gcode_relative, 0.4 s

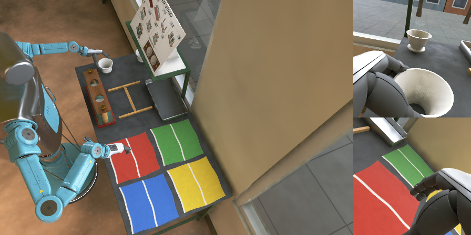R 404 -287 173, 0 0 -100, 98 18 0, 87, tips 15 -4 124, 21 97 126, 4 97 125. L 451 415 51, 39 -66 -64, -86 -51 0, 78, tips 16 -1 125, 21 -103 125, 4 -84 126. Base. Camera 405 -844 1500, 23 45 -86, 95 -29 10

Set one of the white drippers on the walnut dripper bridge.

T1 G91 G1 X0.0 Y0.0 Z0.0 A0.0 B0.0 C0.0 S87.2
T2 G91 G1 X0.0 Y0.0 Z0.0 A0.0 B0.0 C0.0 S55.4
T2 M100 (thumb) 0.1 -3.2 -0.5
T2 M100 (index) -0.6 3.5 0.5
T2 M100 (middle) -0.1 4.4 -0.5
